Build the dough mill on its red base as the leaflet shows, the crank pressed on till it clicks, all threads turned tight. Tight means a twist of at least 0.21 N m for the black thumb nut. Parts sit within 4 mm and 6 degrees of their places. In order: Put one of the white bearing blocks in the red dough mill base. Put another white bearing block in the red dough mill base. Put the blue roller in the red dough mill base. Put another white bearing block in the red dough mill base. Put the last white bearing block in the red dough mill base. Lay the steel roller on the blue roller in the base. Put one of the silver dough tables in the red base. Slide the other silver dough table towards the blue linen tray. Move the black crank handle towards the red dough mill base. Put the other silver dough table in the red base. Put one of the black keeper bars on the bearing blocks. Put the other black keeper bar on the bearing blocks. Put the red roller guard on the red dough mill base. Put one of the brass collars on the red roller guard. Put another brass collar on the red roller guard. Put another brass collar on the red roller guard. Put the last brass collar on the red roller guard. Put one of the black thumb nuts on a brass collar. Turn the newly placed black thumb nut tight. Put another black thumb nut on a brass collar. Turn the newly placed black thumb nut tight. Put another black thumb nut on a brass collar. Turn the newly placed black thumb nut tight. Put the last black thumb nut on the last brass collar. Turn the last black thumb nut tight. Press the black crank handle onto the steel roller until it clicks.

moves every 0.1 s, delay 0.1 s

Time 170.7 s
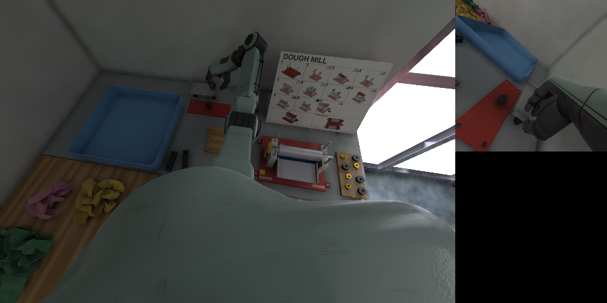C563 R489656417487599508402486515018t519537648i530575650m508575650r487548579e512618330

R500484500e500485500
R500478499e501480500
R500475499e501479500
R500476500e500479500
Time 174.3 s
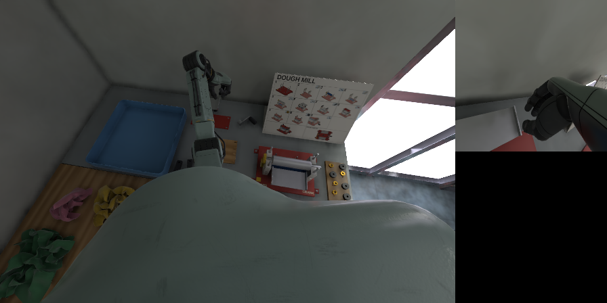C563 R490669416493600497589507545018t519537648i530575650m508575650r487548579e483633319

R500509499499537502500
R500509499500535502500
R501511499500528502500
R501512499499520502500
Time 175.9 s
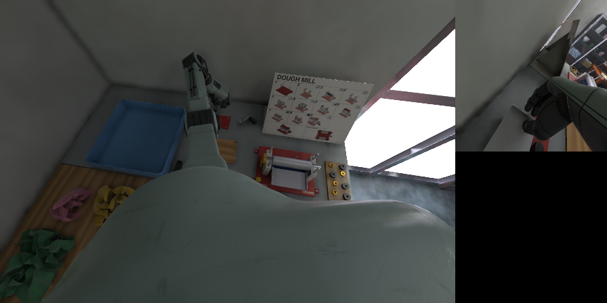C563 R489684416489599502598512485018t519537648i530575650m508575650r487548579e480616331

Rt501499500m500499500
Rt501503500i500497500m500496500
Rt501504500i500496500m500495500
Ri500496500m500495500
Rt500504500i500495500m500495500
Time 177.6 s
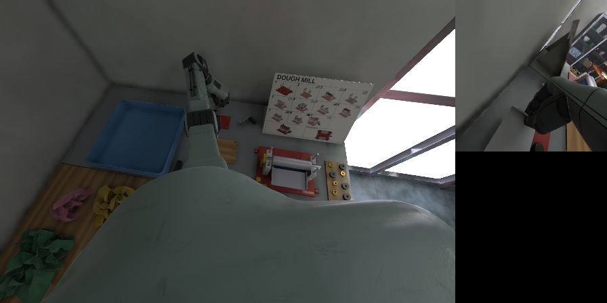C563 R489683416489599502598512485000t520547648i529564650m510564649r487548575e480617331

R505479500500495500500i496478490r500500497
R514476498500490500500t506541478i494480491r500501497
R521478496500485501500r500501497
R528485495500479501500
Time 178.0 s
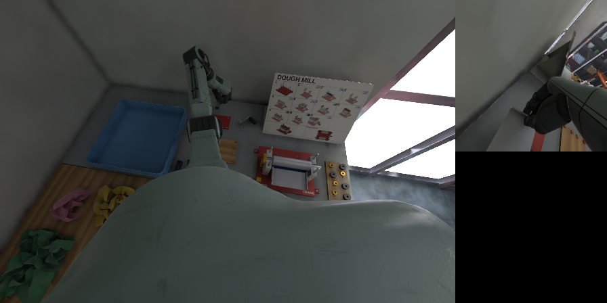C563 R494674415488599500599512500000t519547649i528564650m507564648r487549571e483624326

R533492494500475500500i497477489r500501497
R536497494500473500500
R537502494500471500500
R531508494500476500500t506541478i495479490m499484491r500502499
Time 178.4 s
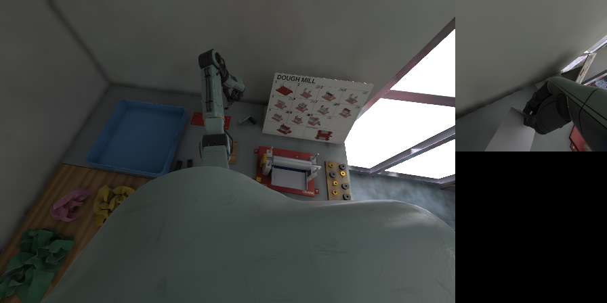C563 R510672412490599495591512540000t519546649i531563650m507563648r487550568e493636317

R520514496500485500500
R509512498500493500500
R502506499
hold
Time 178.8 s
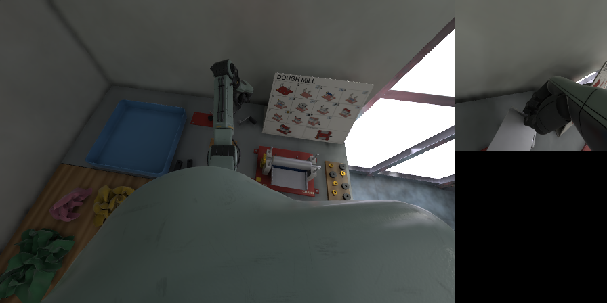C563 R515677411491599494584511552000t520546649i531562650m511564648r487552568e497640312

R500499500501500501500
R500499500
hold
R499497500
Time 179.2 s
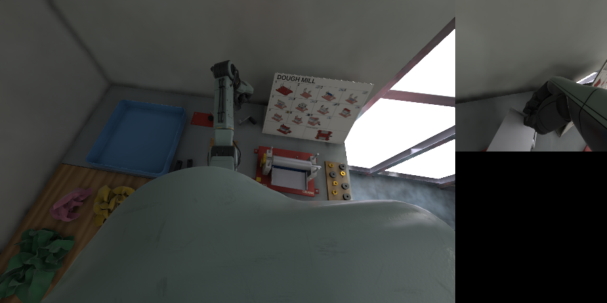C563 R515677411490599495584511553000t520546649i531562650m511564648r487552568e497640312

R500491500499500500500e500491501
R500483500e500482501
R500477500e500478501
R500474499e500479501
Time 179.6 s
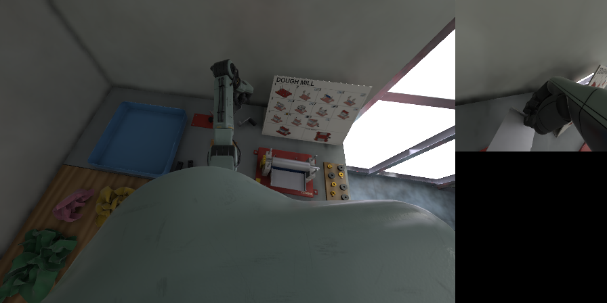C563 R515676411490599494584511553000t520546649i531562650m511564648r487552568e497640312

R500475500e500479501
R500479500e500480500
R500482500e500481500
R500482500e500481500
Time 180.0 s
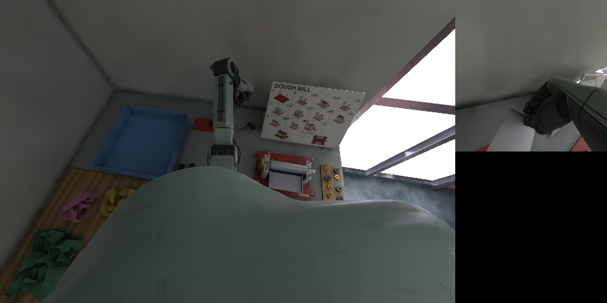C563 R515675411490599494584511553000t520546649i531562650m511564648r487552568e497640313

R500480500t506542478i495480491m495482491e500480500
R500479500e500480500
R500483500e500481499
R500490500e500485498
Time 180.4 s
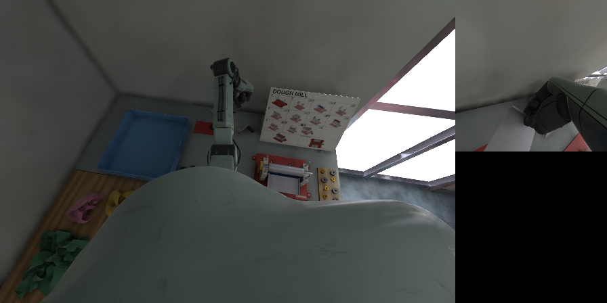C563 R515676411490599494584511553000t520546649i528563650m510563649r487552568e497641313

Ri497478490m496484491
hold
Ri497479490m495483490
Ri495481491
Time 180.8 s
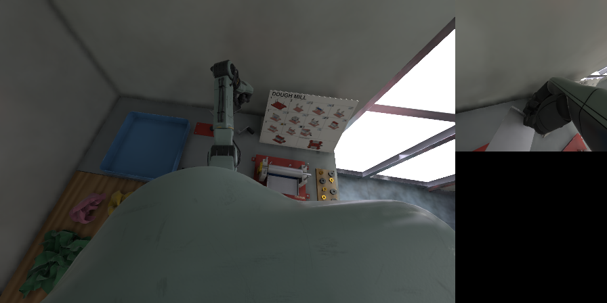C563 R515677411490599494584511553000t520546649i529563650m511563649r487552568e497640312

hold
B497500502
Ri491488495 B489500510
B477500521
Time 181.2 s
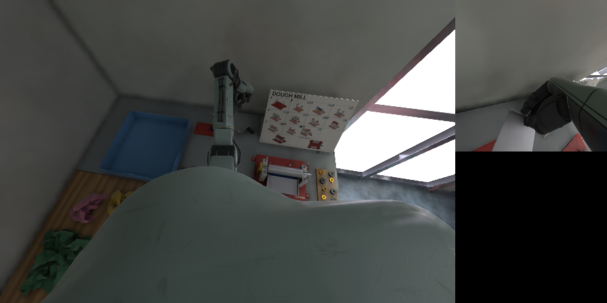C563 R515677411490599494584512553000t519547649i533562650m509564649r487552568e497640312

R499497497t508543477i492485493 B465499532
Rt508542478i494479490m497483491 B456498541
B450498546
R500499499 B446498548
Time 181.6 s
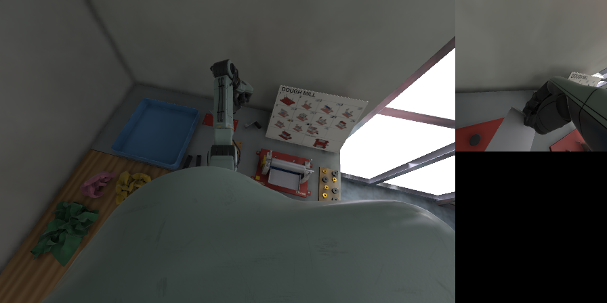C563 R515676411490599494584511553000t519546649i534562650m509564649r487552568e497640313

Ri493483492 B445498549
B447498548
R500499499 B452498544
B460498537
